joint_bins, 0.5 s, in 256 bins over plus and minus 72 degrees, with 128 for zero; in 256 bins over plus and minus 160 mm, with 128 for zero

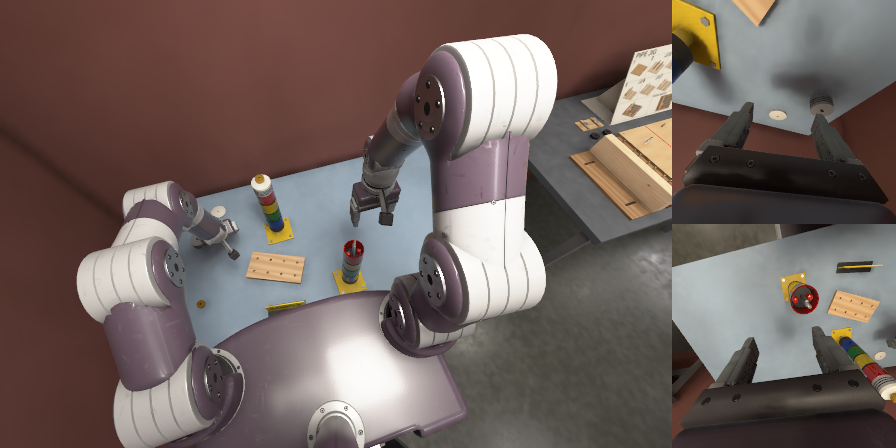R joints 5 -1 31 121 0 28 -5, 332 -214 392, 0 0 -100, 0 100 0, 76. L joints 1 58 42 65 23 -14 -13, 557 216 133, 47 10 -88, -21 98 0, 82. Torso joints 878. Base. Camera 9 -19 997, 47 -15 -87, -30 -95 0

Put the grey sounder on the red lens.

128 127 128 130 128 127 128 205 128 126 130 129 127 127 129 222 128 185 154 128
